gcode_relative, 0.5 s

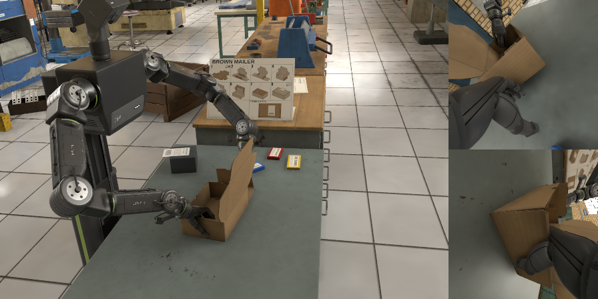R 445 -105 24, 60 -7 -79, -3 99 -11, 4, tips 13 29 104, 21 45 105, 2 45 105, -10 44 102, -23 43 91. L 426 259 29, -1 8 -100, -15 99 8, 59, tips 13 -4 104, 18 -75 105, 4 -77 105, -10 -76 102, -24 -79 90. Base. Camera 1020 -1177 900, -38 82 -43, 92 39 -6

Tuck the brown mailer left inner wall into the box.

T1 G91 G1 X-0.2 Y0.3 Z0.1 A0.0 B0.0 C0.0 S0.0
T2 G91 G1 X1.2 Y-28.1 Z19.3 A-19.6 B-2.8 C0.4 S57.6
T2 M100 (thumb) 0.0 -1.1 -0.2
T2 M100 (index) 0.0 0.9 -0.3
T2 M100 (middle) 0.0 4.6 0.3
T2 M100 (ring) 0.0 1.8 -0.1
T2 M100 (little) 1.0 2.4 2.0
